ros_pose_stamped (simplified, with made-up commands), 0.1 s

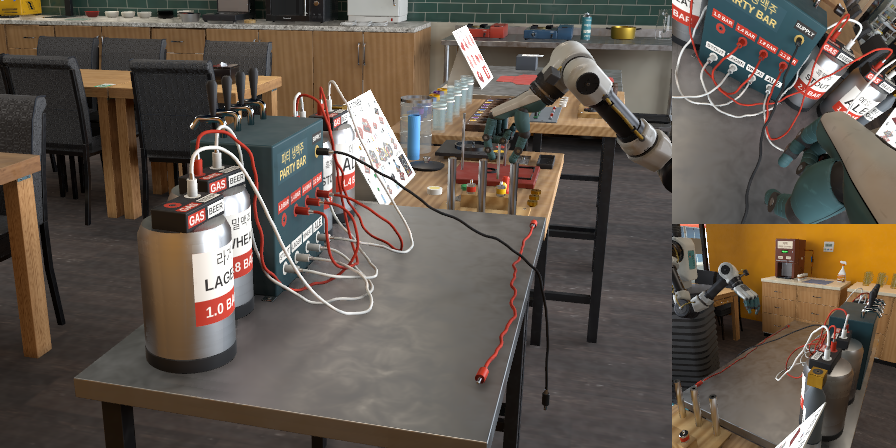R 519 -368 249, 12 7 -99, 85 -52 7, 15, tips 15 26 124, 15 67 125, 6 44 74, -10 40 66, -22 39 59. Base. Camera 1074 1253 630, -13 -95 -30, -99 13 0
pose: {position: {x: 0.5190, y: -0.3682, z: 0.2486}, orientation: {x: -0.868, y: -0.491, z: -0.071, w: 0.001}}
gripper: {position: 0.0148}
thumb: {thumb_x: 0.0145, thumb_y: 0.0259, thumb_z: 0.1244}
index: {index_x: 0.0152, index_y: 0.0674, index_z: 0.1250}
middle: {middle_x: 0.0063, middle_y: 0.0438, middle_z: 0.0742}
ring: {ring_x: -0.0100, ring_y: 0.0399, ring_z: 0.0659}
little: {little_x: -0.0216, little_y: 0.0393, little_z: 0.0594}
base: {forward: 0.0000, left: 0.0000, turn_left: 0.000}

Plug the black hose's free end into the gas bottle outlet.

pose: {position: {x: 0.5042, y: -0.3667, z: 0.2089}, orientation: {x: -0.913, y: -0.394, z: -0.090, w: 0.056}}
gripper: {position: 0.0146}
thumb: {thumb_x: 0.0147, thumb_y: 0.0257, thumb_z: 0.1244}
index: {index_x: 0.0150, index_y: 0.0676, index_z: 0.1250}
middle: {middle_x: 0.0062, middle_y: 0.0437, middle_z: 0.0740}
ring: {ring_x: -0.0101, ring_y: 0.0398, ring_z: 0.0659}
little: {little_x: -0.0213, little_y: 0.0390, little_z: 0.0593}
